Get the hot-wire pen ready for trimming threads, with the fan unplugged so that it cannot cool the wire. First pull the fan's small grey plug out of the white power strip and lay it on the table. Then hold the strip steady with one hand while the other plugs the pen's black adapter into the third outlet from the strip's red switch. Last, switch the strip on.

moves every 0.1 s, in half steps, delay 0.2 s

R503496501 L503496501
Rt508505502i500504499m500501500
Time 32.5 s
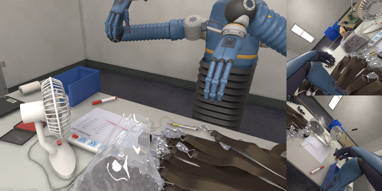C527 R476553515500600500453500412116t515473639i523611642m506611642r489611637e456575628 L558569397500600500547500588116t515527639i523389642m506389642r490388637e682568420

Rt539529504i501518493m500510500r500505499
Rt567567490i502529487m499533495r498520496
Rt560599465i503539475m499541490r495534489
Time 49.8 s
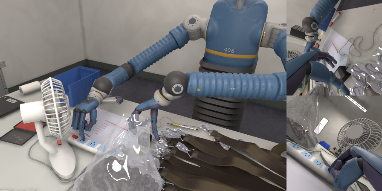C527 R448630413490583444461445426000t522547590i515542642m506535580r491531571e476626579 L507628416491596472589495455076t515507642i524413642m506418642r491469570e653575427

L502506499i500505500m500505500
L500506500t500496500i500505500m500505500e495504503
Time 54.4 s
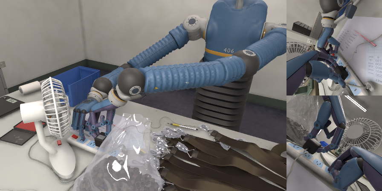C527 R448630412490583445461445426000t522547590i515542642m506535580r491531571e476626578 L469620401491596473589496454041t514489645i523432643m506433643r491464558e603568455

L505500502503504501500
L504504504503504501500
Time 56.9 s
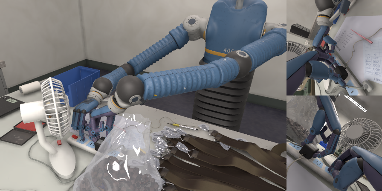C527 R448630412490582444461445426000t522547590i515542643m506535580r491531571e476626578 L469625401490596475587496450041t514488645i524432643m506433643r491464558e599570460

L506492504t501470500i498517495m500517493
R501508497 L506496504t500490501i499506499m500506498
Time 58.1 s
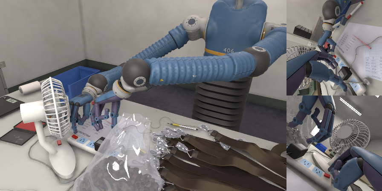C527 R438625417486577438462438431000t522547590i516542642m506535580r491531571e474626583 L479608403490596474587496451066t515500643i524419642m506419642r491468566e616561444

R501520502 L589454525t500499500r500500503
R501516502 L576460522t500498500r500501502
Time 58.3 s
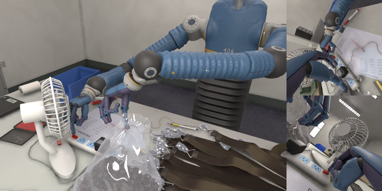C527 R437628417486577438462438431000t522547590i515542642m506535580r491531571e475627584 L488603406490596474587496450066t515500643i524419642m506419642r491468569e629560436

L557470516e549490478
L531484509
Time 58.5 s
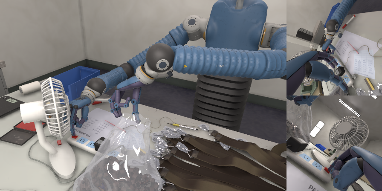C527 R437628417486577437463437432000t522547590i515543642m506535580r491531571e475627585 L494600408490596474587496450066t515499643i524419642m507419642r491468570e638558431

Ri500498500 L513494503
hold
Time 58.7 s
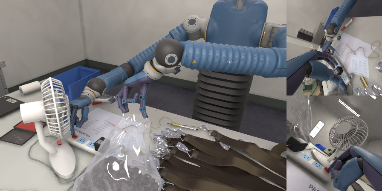C527 R437628417486577437463437432000t522547590i515543643m506535580r491531571e475627585 L498598409490596475587496450065t515498643i524419642m507419642r491469570e642556429

Ri500498500
Ri500498499
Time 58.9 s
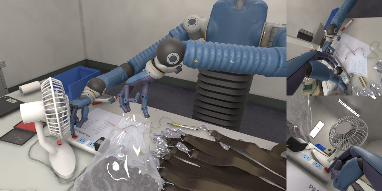C527 R437628417486576437463437432000t522547590i515543643m506535580r491531571e475627585 L498598409490596475587496450065t515498643i524419642m507419642r491469570e642557429

hold
hold
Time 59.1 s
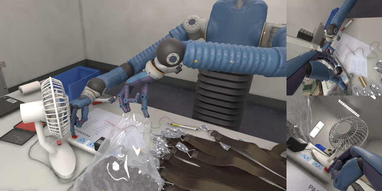C527 R437628417486576437463437432000t522547590i515543643m506535580r491531571e475627585 L498598409490596475587496450065t515498643i524419642m507419642r491469570e642557429

R504508498i500497499 L500496500
L498496501
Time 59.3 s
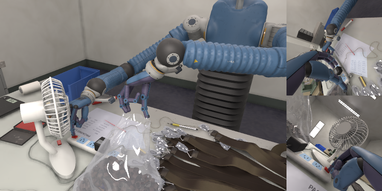C527 R437628417486576437463437432000t522547590i515543642m506535580r491531571e475627585 L498598409490596475587496450065t515498643i524419642m507419642r491469570e642557429

hold
hold
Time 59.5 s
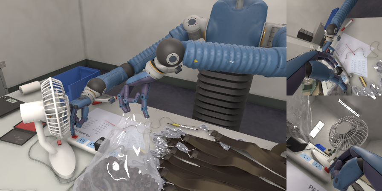C527 R437628417486576437463437432000t522547590i515543642m506535580r491531571e475627585 L498598409490596475587496450065t515498643i524419642m507419642r491469570e642557430

hold
R505482502
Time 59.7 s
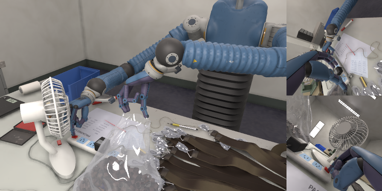C527 R437628417486576437463437432000t522547590i515543642m506535580r491531571e475627585 L498598409490596475587496450065t515498643i524419642m507419642r491469570e642557430

R510456511
R522434536i500499500
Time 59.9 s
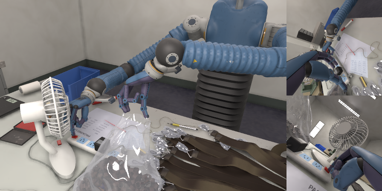C527 R438627417486577438462438432000t522547590i516541642m506534580r491531571e475627585 L498598409490596475587496450065t515498643i524419642m507419642r491469570e642557430

R535428561i500501500
R541432573e488494555
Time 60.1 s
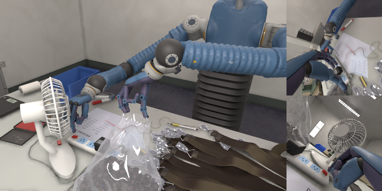C527 R440620422486577438462438432000t522547590i516541642m506534580r491531571e473625588 L498598409490596475587496450065t515498643i524419642m507419642r491469570e642556429

R541440569500500500500i500501500e491494554
R533454553
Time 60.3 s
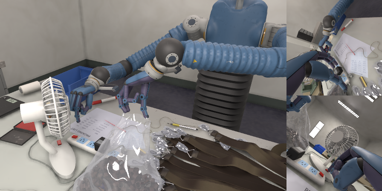C527 R443614428486577438462437432000t522547590i516541642m506535580r491531571e471624594 L498598409490596475587496450065t515498643i524419642m507419642r491469570e642556429

R522466538
R513484521 L503500501
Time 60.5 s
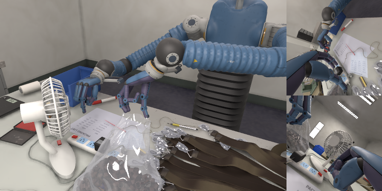C527 R448608435485577437462437432000t522547590i516541642m506535580r491531571e470623599 L498598409490596475587496450065t515498643i524419642m507419642r491469570e642556430

hold
R504496500
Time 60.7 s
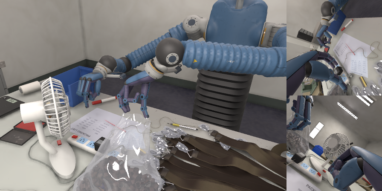C527 R448607437486577438462437432000t522547590i516541642m506535580r491531571e470622602 L498598409490596475587496450065t515498643i524419642m507419642r491469570e642557430

hold
hold
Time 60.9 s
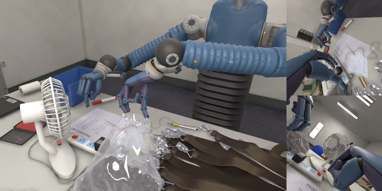C527 R448607436486577438462438432000t522547590i516541642m506535580r491531571e470622602 L498598409490596475587496450065t515498643i524419642m507419642r491469570e642557430

R503496501 L503496501
R503494501
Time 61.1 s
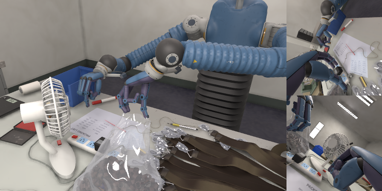C527 R448607437486577438462438432000t522547590i516541642m506535580r491531571e470622602 L498598409490596475587496450065t515498643i524419642m507419642r491469570e642557430

R504492503
hold
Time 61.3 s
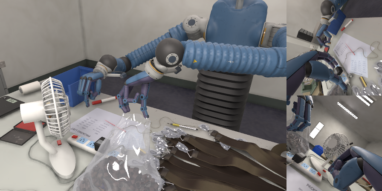C527 R448607437486577438462438432000t522547590i516541642m506535580r491531571e470622602 L498598409490596475587496450065t515498643i524419642m507419642r491469570e642557430

hold
hold
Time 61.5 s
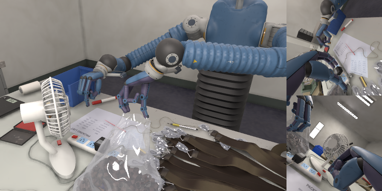C527 R448607437486577438462438432000t522547590i516541642m506535580r491531571e469622602 L498598409490596475587496450065t515498643i524419642m507419642r491469570e642557430

hold
hold
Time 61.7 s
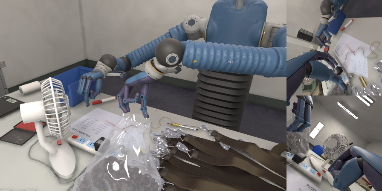C527 R449607437486577438462438432000t522547590i516541642m506535580r491531571e469622602 L498598409490596475587496450065t515498643i524419642m507419642r491469570e642557430

R504496500
hold
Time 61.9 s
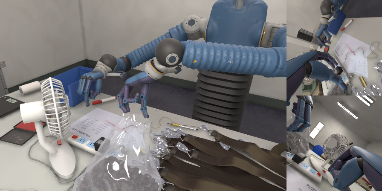C527 R449607437486577438462438432000t522547590i516541642m506535580r491531571e469622602 L498598409490596475587496450065t515498643i524419642m507419642r491469570e642557430

hold
hold
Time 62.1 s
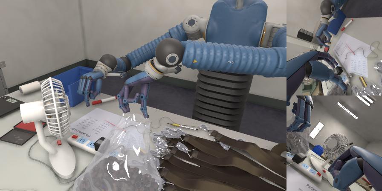C527 R449607437486577438462438432000t522547590i516541642m506535580r491531571e469622602 L498598409490596475587496450065t515498643i524419642m507419642r491469570e642557430

hold
hold
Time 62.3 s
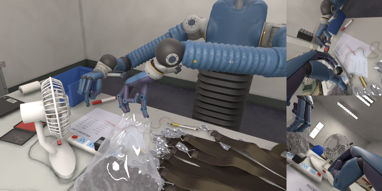C527 R449607437486577438462438432000t522547590i516541642m506535580r491531571e469622602 L498598409490596475587496450065t515498643i524419642m507419642r491469570e642557430

hold
hold
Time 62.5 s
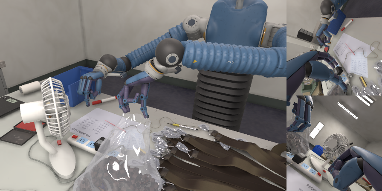C527 R449607437486577438462438432000t522547590i516541642m506535580r491531571e469622602 L498598409490596475587496450065t515498643i524419642m507419642r491469570e642557430

hold
hold
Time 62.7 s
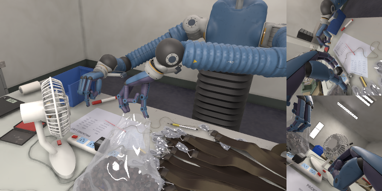C527 R449607437486577438462438432000t522547590i516541642m506535580r491531571e469622602 L498598409490596475587496450065t515498643i524419642m507419642r491469570e642557430

hold
